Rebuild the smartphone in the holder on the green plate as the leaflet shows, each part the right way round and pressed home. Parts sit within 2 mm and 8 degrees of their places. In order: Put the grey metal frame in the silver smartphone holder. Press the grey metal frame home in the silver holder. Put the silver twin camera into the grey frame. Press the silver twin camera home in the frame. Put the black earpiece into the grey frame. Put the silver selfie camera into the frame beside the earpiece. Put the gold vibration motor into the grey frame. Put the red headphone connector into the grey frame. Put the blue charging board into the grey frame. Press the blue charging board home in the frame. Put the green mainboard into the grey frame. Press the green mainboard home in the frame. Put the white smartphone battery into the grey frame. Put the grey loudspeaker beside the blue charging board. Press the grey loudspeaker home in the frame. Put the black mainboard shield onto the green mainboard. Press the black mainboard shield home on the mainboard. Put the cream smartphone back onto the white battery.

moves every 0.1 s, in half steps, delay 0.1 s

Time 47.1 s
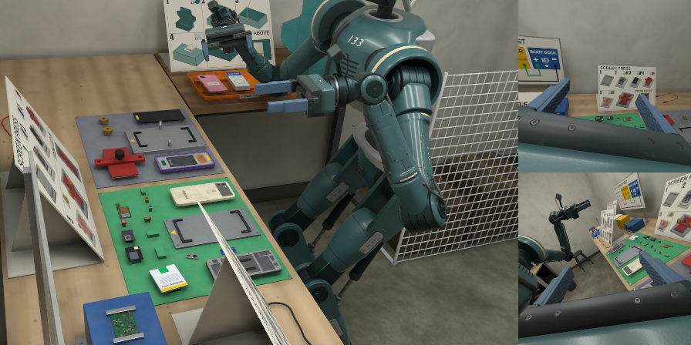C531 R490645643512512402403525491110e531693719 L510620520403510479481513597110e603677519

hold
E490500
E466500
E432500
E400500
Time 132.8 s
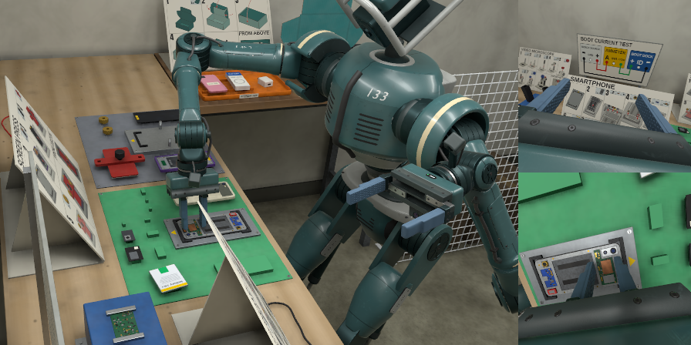C531 R479711534508597477407499464032e469637618 L553626437417510445447513583110e640684470

hold
hold
R500502500
R500506500e500496500
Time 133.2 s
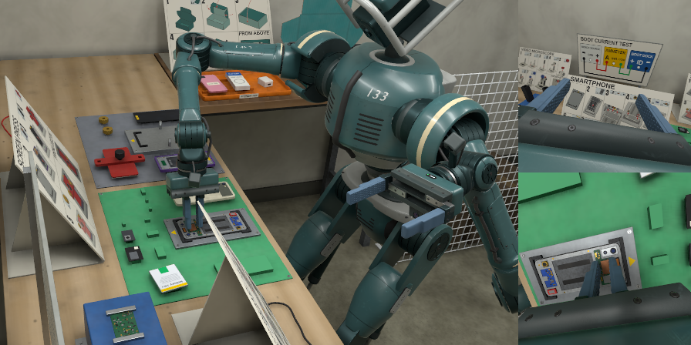C531 R479711534508597477407499464016e469637618 L553626437417510445447513583110e640684470

R500512500e500500494
R499514502e500502494
R500520504503500499500e500508496
R500524504
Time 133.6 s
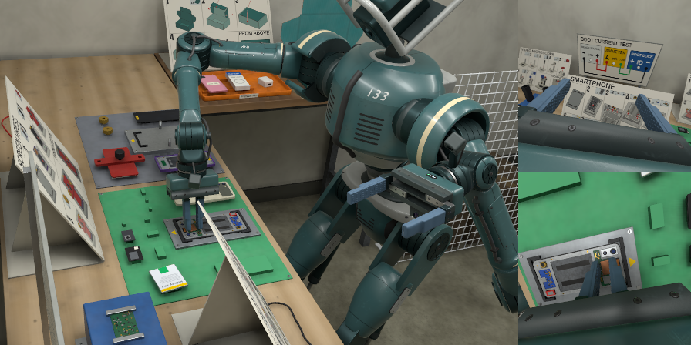C531 R478712534508597477407499463016e469636618 L553626437417510445446513583110e640684470

R502528505
hold
hold
R501518503
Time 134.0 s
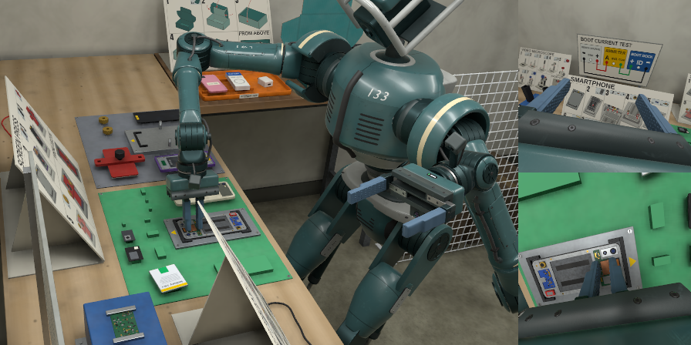C531 R478712534508597477407499463016e469637617 L553626437417510445446513583110e640684470

R501506503501502498500
R500490500499500497500
R500470496494498498500
R493452469485496494500
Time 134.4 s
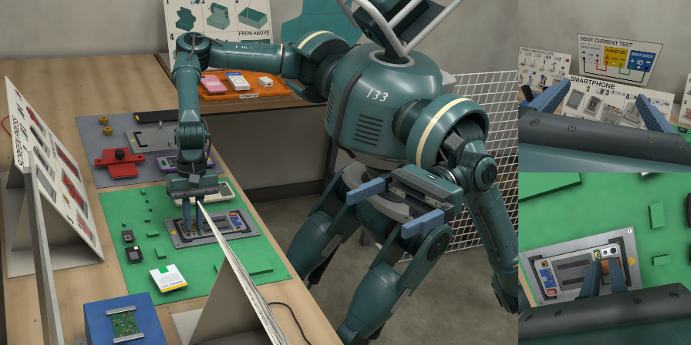C531 R478711534509597477407500463016e469636618 L553626437417510445447513583110e640684470

R489450439476494490540
R482468408465492485540
R480484388456490480540
R476498380453490478540
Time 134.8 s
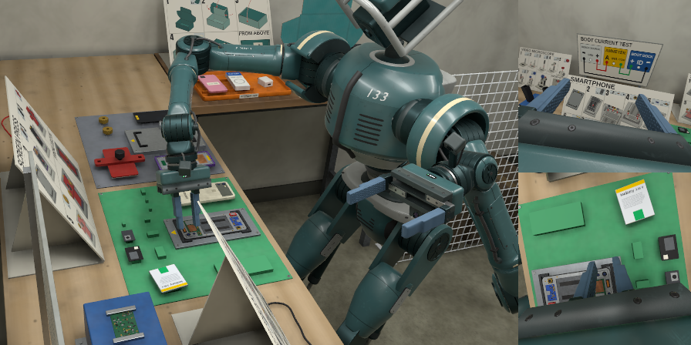C531 R476703520518589459409500459031e469638616 L553626437417510445446513583110e640684469

R476506380455490479534
R479516394462492482500
R484520413471494486500
R489522439480496490500
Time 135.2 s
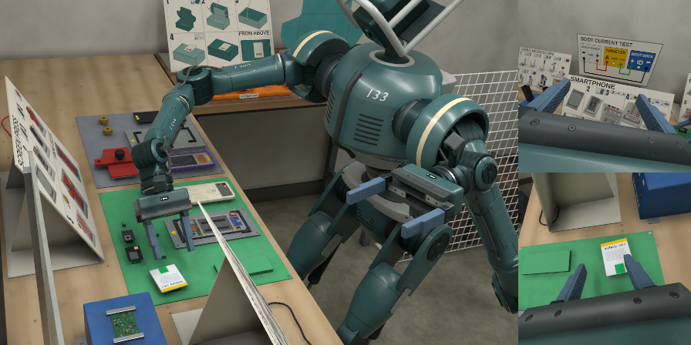C531 R471704496533571438412500453067e472653603 L553626437417510445446513583110e640684470

R493520465489498495500
R497514486
hold
R500502500
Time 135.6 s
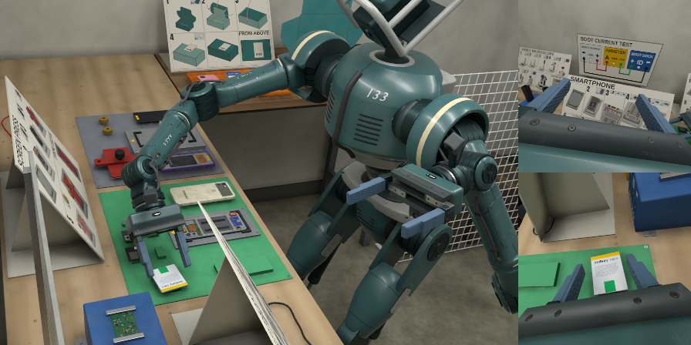C531 R470708490536565434413499451070e476660595 L553626437417510445446513583110e640684470

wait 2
R500508500
R500514500
R500516500
R500512500
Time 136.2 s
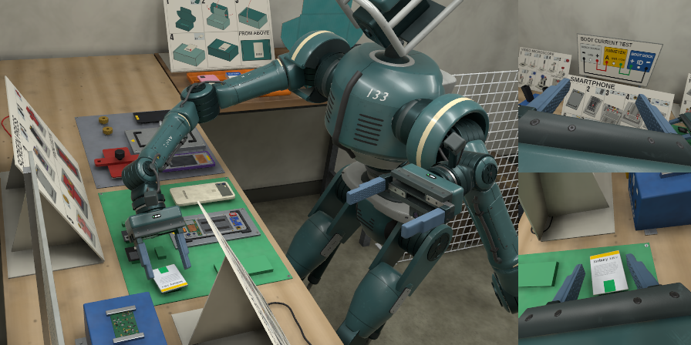C531 R470709490536565434413499451070e476660595 L553626437417510445447513583110e640684470

R500508500
R500506500
hold
hold
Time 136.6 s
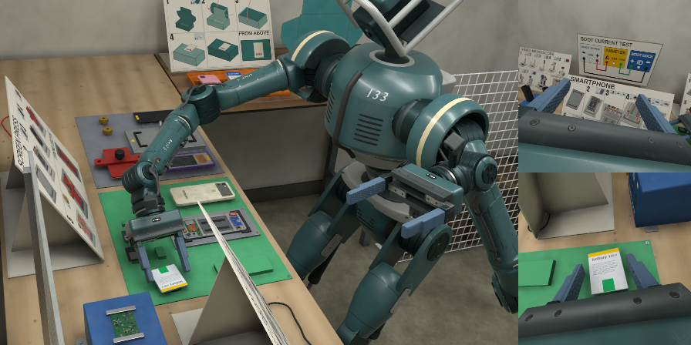C531 R469711490536565433413499451070e477661594 L553626437417510445447513583110e640684470

R501500498500500500480
hold
R500500500
hold
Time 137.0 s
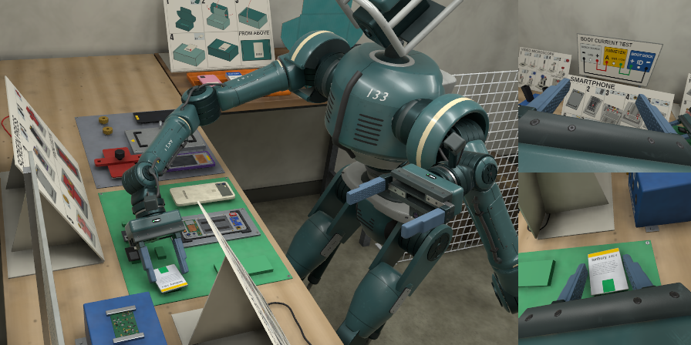C531 R470711489536565433413499451058e477662594 L553626437417510445447513583110e640684470

hold
hold
hold
R500500500500500500490
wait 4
R500486500500502500500
R501472503500506500500
R506462518500520500500
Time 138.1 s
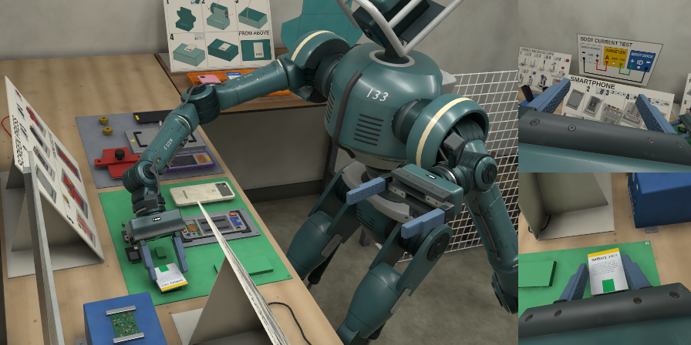C531 R470710489535565433412499452057e477661595 L553626437417510445447513583110e640684470

R510462532500534500500e468452576
R515474541500536500500e471440570
R516486539500534500500e480438554
R515494537501532498500e486438538
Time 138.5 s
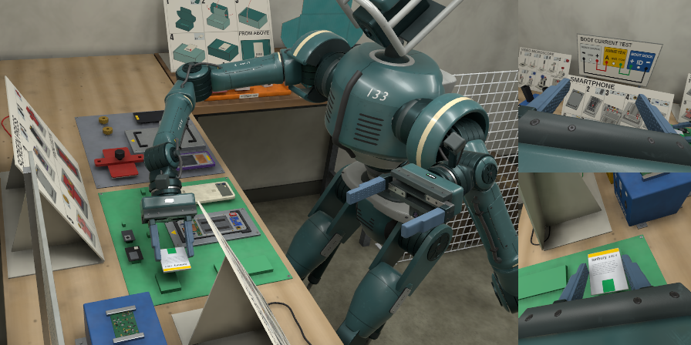C531 R472703496519565427404498473057e471652607 L553626437417510445447513583110e640684470

R513496536501532498500e491436527
R512498533501530498500e495454522
R514500530501528498500e498490525
R513500527501526498500e501532535
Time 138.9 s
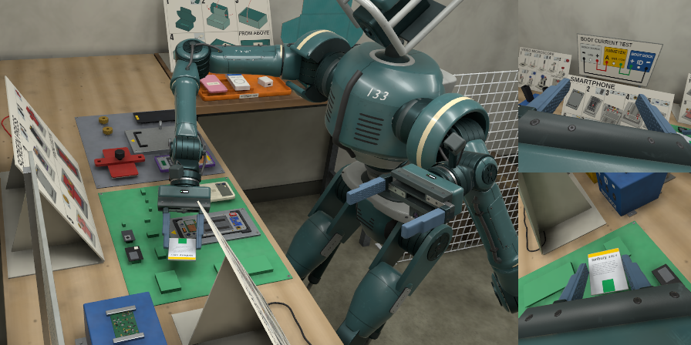C531 R475702503504565424400499494057e469640614 L553626437417510445447513583110e640684470

R511500526498528499500e504554536
R509498530498532499500e508558534
R515500543500548500500e512568533
R520502560502566501500e516572520
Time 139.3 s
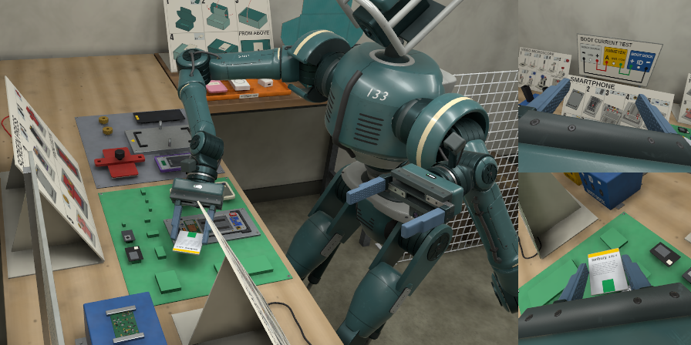C531 R478702510487565425401500517057e470649621 L553626437417510445447513583110e640684470

R523498570499574502500e516562498
R526498574500578500500e512544472
R529504577500578500500e500506442
R530510578500574500500e499490424
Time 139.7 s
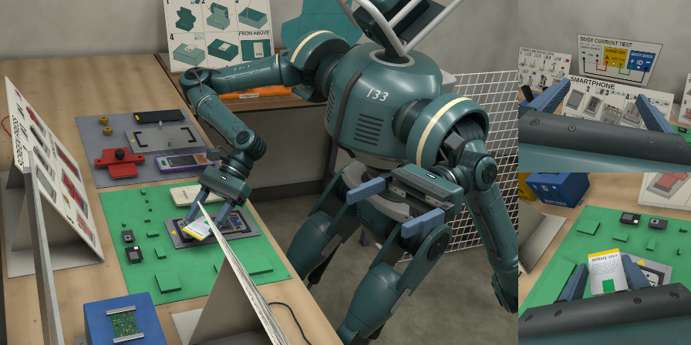C531 R484702525451565442423501564057e473661622 L553626437417510445447513583110e640684470

R526518572501566503500e504502428
R522528561502552501500e513512438
R515530541502534501500e509508458
R507526520504518500500e504502474
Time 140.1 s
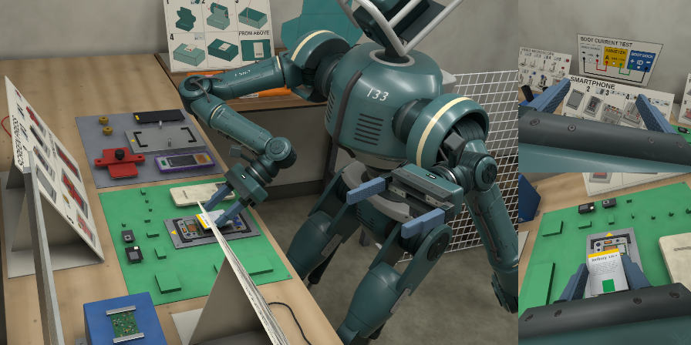C531 R489706539431564467457501590057e473661609 L553626437417510445446513583110e640684470

R501518507503508499500e502496484
Re499492491
hold
hold
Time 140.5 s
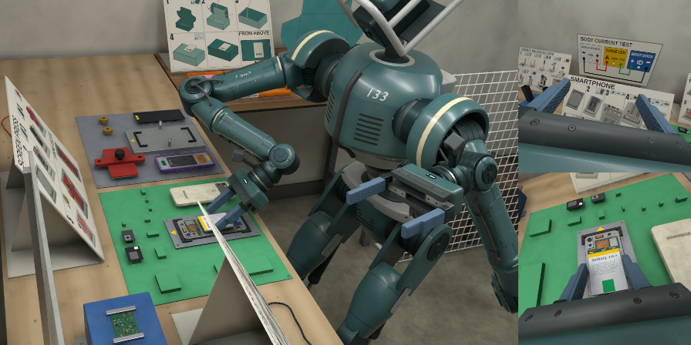C531 R489709540429564471462500593057e474661605 L553626437417510445447513583110e640684470

hold
R500502500e498490495
R498506499e499488491
R498508499e500488489
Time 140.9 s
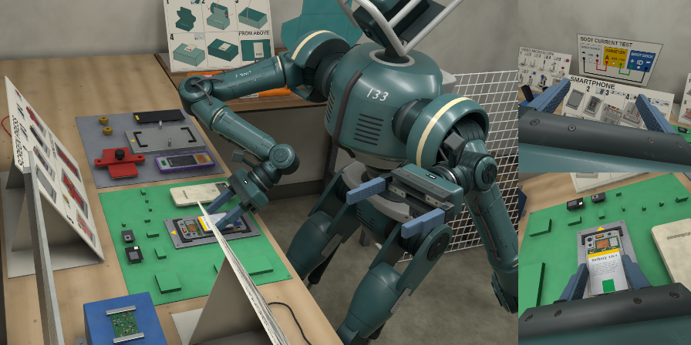C531 R489710540429564471462500593057e474660605 L553626437417510445447513583110e640684470

R500506500e500488489
R500506500500500500500e500488489
R500508500e500488489
R500514500503500499500e500490489
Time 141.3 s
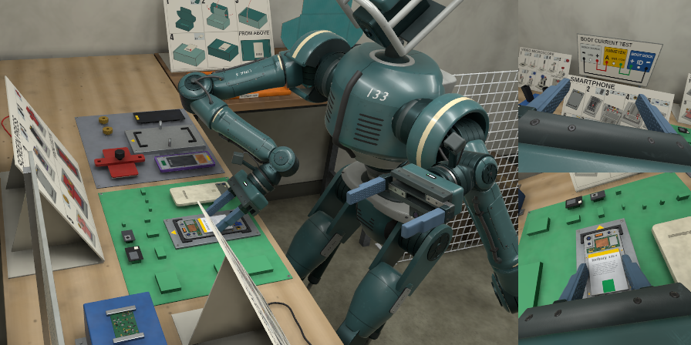C531 R489711540429564471463500593057e473657603 L553626437417510445446513583110e640684470

R499520502503500497500e501494492
R499524502504500495500e499490493
R499526502e497492497
Re498498499
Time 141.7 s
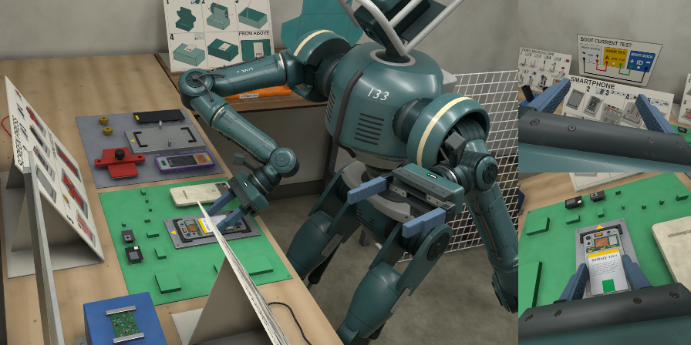C531 R489711540428564472463499593057e473654601 L553626437417510445446513583110e640684470

hold
hold
hold
R500516500e500500500
R500508500502500496500e497488497
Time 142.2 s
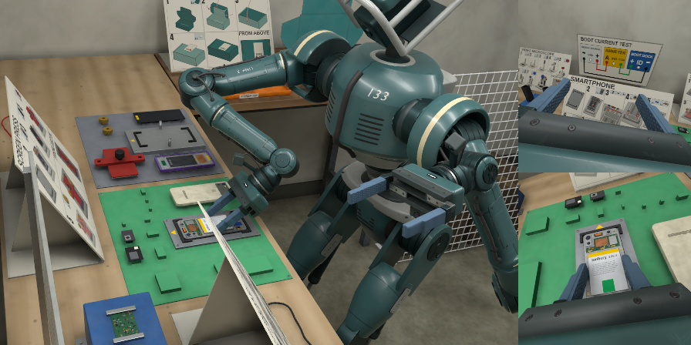C531 R489711540428564472463499593057e473653600 L553626437417510445446513583110e640684470

R500504500e499482491
R501500498500500500510e497482492
R501500498500500500505e498488495
hold
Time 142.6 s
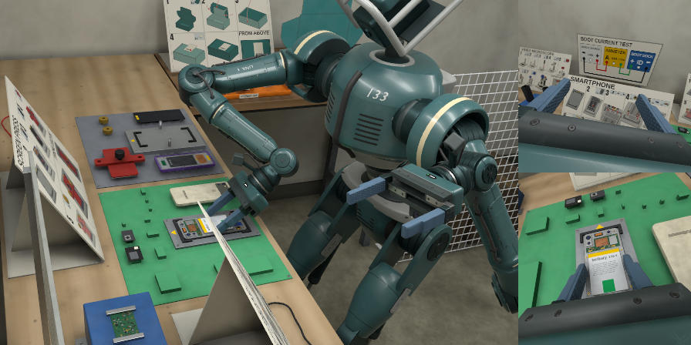C531 R489711540429564472463499593064e473650598 L553626437417510445446513583110e640684470

hold
R500498500
R498488499501502498500e498480495
R494476498502506496500e499460487
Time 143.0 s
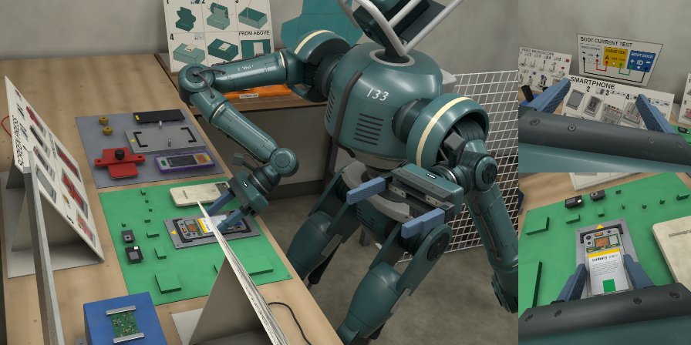C531 R489711540429565472463499593062e473650598 L553626437417510445447513583110e640684470

R479472493502518490500e499444487
R462476488503534482475e499450493
R447482482504546474500
R441490480504554469500
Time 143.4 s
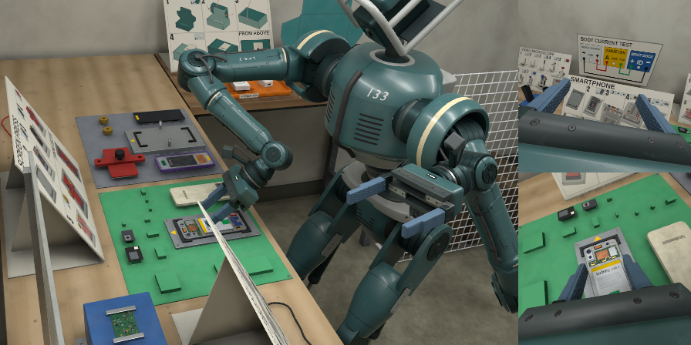C531 R483705538432572486480501598055e472640596 L553626437417510445446513583110e640684470

R439496481500560468500
R441498480497562466500
R441500480491564464500
R441502480487566464500
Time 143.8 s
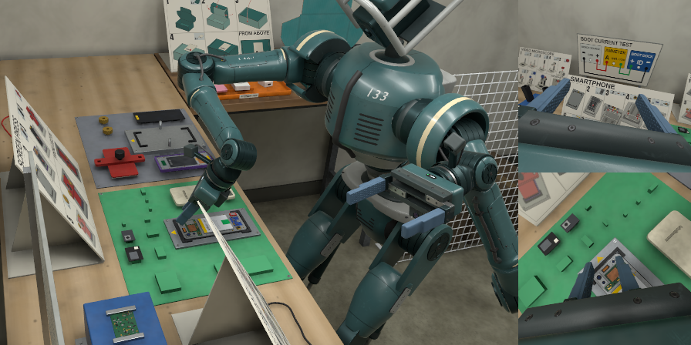C531 R470704534451586512525501597037e472641596 L553626437417510445446513583110e640684470

R441502480483566469500
R439502479480566470500
R436504478477566473500
R434510477473566476500
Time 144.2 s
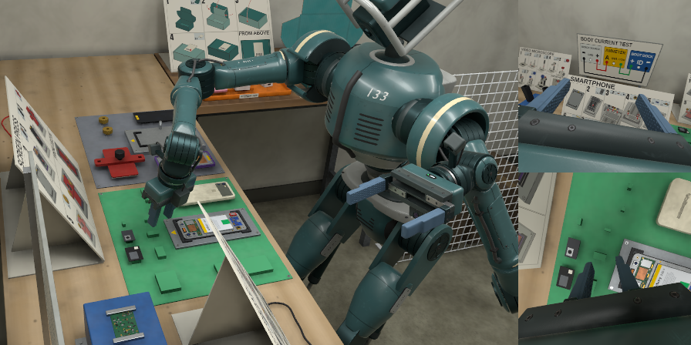C531 R457705529481597517568501573037e473645595 L553626437417510445446513583110e640684470

R438516478473558482500
R444520483477548488500
R460518488485530494500
R475516492490516498500
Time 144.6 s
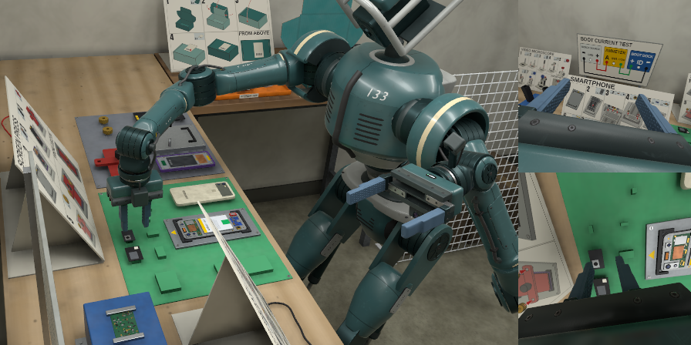C531 R445708525498600503591501541037e474648593 L553626437417510445447513583110e640684470

R487510495496508500500
R494504500
hold
hold
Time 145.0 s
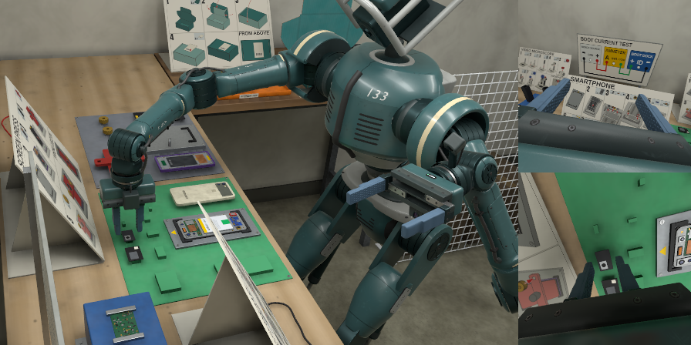C531 R442710524499600500593501536037e475650592 L553626437417510445447513583110e640684470

R498506499
R498514499
R500516500
R500514500
R500510500
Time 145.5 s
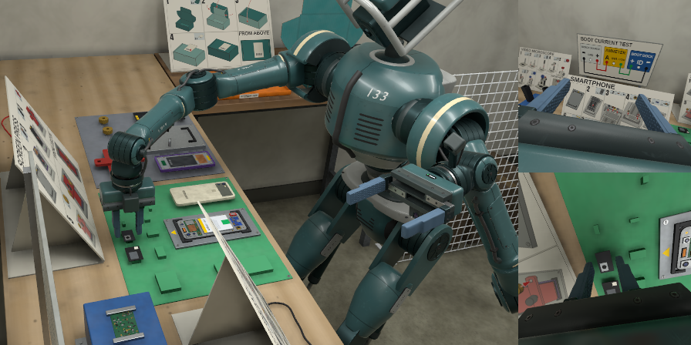C531 R442712524498600500593502536037e475651591 L553626437417510445447513583110e640684470

hold
hold
R500500500498498499483
hold
